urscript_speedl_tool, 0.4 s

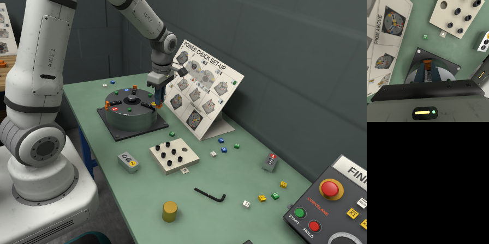R -33 473 796, 0 100 0, -46 1 -89, 14. Base. Camera 1474, 7 58 81, 99 -12 0

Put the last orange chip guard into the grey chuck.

speedl(in_tool([-0.005, -0.002, 0.064, 0.00, 0.00, 0.00]), a=5)
rq_move(254)
set_base([0.000, 0.000, 0.000])
